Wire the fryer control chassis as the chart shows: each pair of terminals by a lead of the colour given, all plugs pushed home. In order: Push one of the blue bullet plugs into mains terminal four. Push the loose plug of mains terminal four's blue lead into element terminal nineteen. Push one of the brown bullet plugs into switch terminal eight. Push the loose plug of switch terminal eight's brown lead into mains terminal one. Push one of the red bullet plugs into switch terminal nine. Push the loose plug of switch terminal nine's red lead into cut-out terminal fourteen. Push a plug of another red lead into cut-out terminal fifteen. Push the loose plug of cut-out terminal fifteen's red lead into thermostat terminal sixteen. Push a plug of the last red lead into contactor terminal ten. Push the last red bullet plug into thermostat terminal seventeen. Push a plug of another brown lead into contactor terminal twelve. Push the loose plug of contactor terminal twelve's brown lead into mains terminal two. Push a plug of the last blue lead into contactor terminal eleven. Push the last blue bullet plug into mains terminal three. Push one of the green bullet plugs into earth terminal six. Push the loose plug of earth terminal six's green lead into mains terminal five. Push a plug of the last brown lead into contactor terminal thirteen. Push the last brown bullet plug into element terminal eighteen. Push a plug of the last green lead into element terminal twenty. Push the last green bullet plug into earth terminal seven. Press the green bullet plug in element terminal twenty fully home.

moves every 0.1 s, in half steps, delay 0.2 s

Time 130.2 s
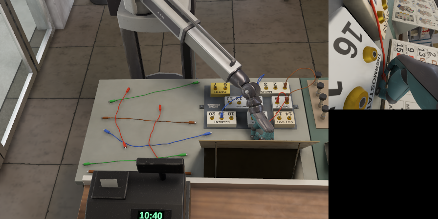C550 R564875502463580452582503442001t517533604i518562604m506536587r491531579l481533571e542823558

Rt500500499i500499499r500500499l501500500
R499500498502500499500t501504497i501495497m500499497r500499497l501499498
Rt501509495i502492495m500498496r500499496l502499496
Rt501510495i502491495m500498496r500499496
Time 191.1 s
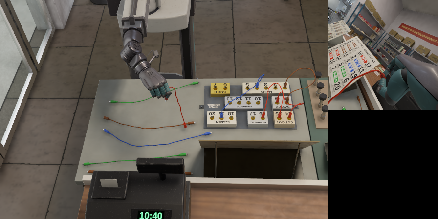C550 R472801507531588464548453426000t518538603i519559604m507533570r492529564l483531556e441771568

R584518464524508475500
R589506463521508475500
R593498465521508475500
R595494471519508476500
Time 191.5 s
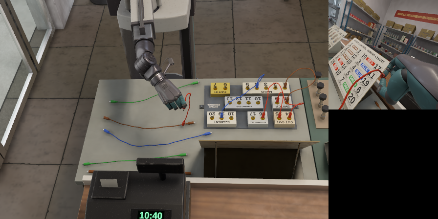C550 R490809501545587479535461415000t518538603i519559604m507533570r492529564l483531556e452777559

R596492478518506478500
R591492484517504480500
R585494487514504483500
R575494490511504485500
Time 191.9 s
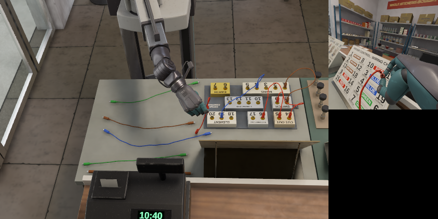C550 R512808495559580489523470408000t518538603i519559604m507533570r492529564l483531556e468778550

R562494493511502488500
R549496493508500491500t501508496i502491494
R543496493506500492500t500505498i501494496
R545498494506502492500t500503499i501495497
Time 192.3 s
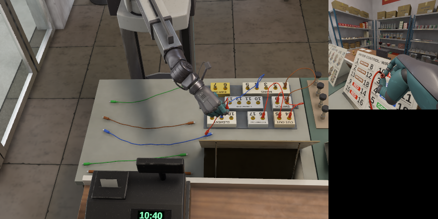C550 R528807493566575495518477404000t518538603i519559604m507533570r492529564l483531556e481778545

R543498496506502492500
R541502500506500495500t501504498
R541506505506498495500
R530514514506498498500
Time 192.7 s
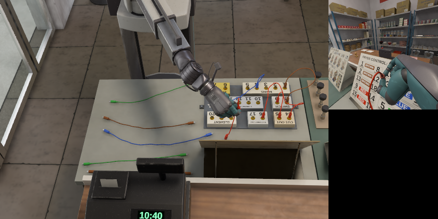C550 R540807492571570499516482403000t517537604i519559604m507533570r492529564l483531556e489778542

R515524524504498499500
R501528530503498500500
R496530532504498502500
R492530535505498503500
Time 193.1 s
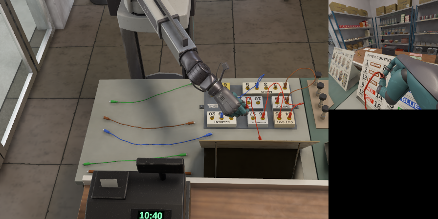C550 R547809495572569502517485403000t518537604i519559604m507533570r492529564l483531556e494781544

R492532535505498503500
R490536542507498502500
R488542549507498502500
R492550559508496504500
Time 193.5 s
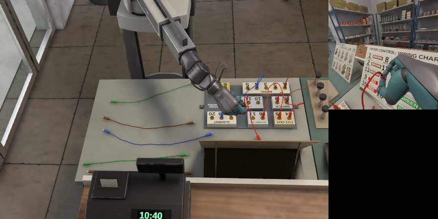C550 R546817503571570505519489402000t518537604i519559604m507533570r492529564l483531556e493785550

R496556571508494504500
R513552578508492504500t500506498i501494497
R529544579508490504500t500505498i501495497
R547534578507486505500t500506497i501494496
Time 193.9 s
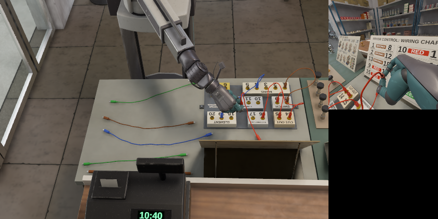C550 R545826515570571510521494402000t518537604i519559604m507533570r492529564l483531556e492793560

R557526575505484503500t500505498i501495497
R561524574504484502500t500506497i501494497
R557524575504484502500t501507496i502493496
R538516552504488502500t501509496i502492495
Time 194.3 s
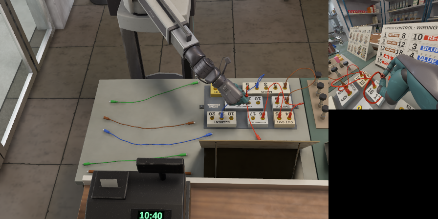C550 R555836535566572521530500405000t517537604i519559604m507533570r492529564l483531556e499798572

R514506520t502510495i502490494
hold
Rt501505497i501493496
Rt500504498i500495497
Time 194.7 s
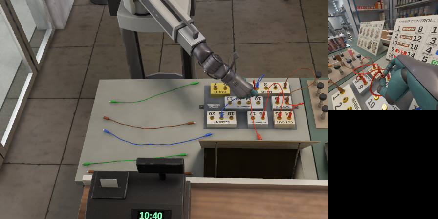C550 R564840547563573528538502407000t517538603i520559604m507533570r492529564l483531556e505800578

hold
hold
hold
hold
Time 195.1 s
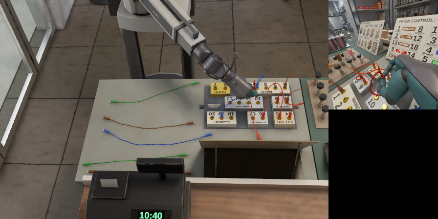C550 R564840547563572528538502408000t518537604i519559604m507533570r492529564l483531556e505800578

R504522533504496502500
R509548568509492505500
R503566573511492507500
R496572555509494508500t501506497i501494497
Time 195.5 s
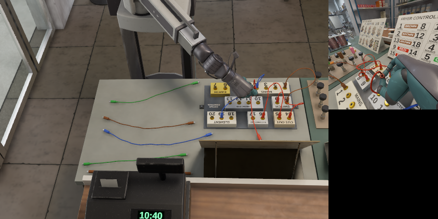C550 R565844552562573531540505408000t517537604i519559604m507533570r492529564l483531556e506801579

R508562509508496506500t501507496i501493496
R523544468t501508496i501492496
R525522456501500502500t501507497i501493496
R521506462t501508496i502492495
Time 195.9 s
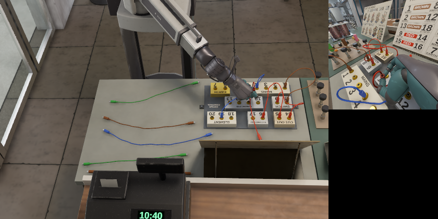C550 R566858559557573538543512411000t518537603i519559604m507533570r492529564l483531556e508811585

R511498478t501507497i501493496
Rt501504498i501495497
hold
hold
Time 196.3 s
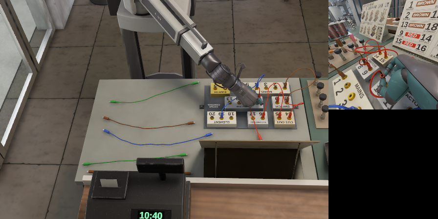C550 R570860553557573538543513411000t518538604i519559604m507533570r492529564l483531556e513814577

R497508500510502502500t500506497
R496514501518500506500t500507496i501493496
R496514498514500504500t501508496
R497510497
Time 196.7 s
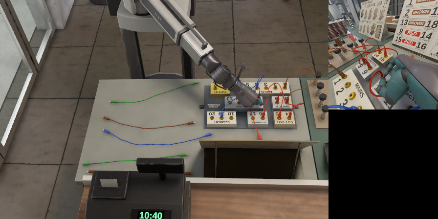C550 R570861554556572541542518411000t518537604i519559604m507533570r492529564l483531556e513814577

R499510498i502492496
R499512498
Rt500509496i502491495
Rt500512494i501489494
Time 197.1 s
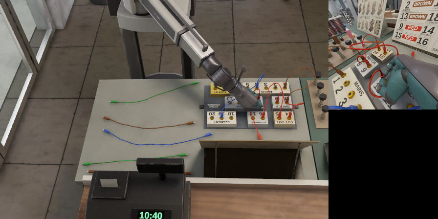C550 R570863554555571544542522412000t519537603i519559604m507533570r492529564l483531556e514816575

R500504500t501513493i502488493
Rt501515491i503487491
R498506501t501518489i503485490
R498512501
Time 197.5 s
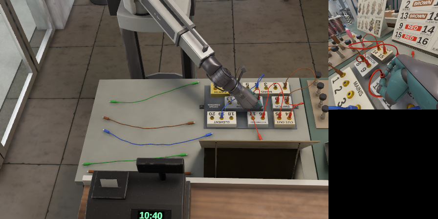C550 R570864553555571544542522412000t519537604i519558603m507533570r492529564l483531556e514816574

R498520501i503485490
R500524503
R501524504
R503518503
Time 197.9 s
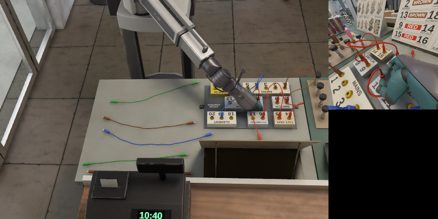C550 R570865553555571543541522412000t518537604i520557602m507533570r492529564l483531556e514817574

R501516504
hold
Rt502519486
R501514504
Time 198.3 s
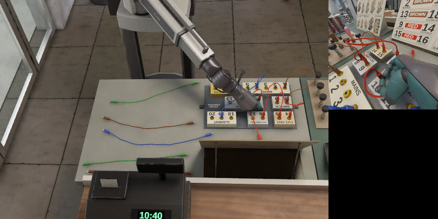C550 R570866553555572543541521411000t518537605i520556601m507533570r492528563l483531556e514818574

R501508504
R501502504
R501500504
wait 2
R500502503
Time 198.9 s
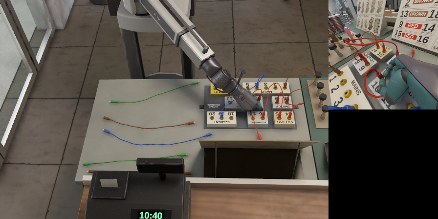C550 R570866553555572543541522412000t517537605i520556601m507533570r492528564l483531556e514818574

Rt502513491i501492496m500500503r500500502l500500502
Rt501502497i499502501m500501510r500501506l500500508
R498502501t500492499i498510504m500501513r500503513l500500511
Rt500490499i498511504m500503512l500501511
R498502501t500489501i498509503r499502508
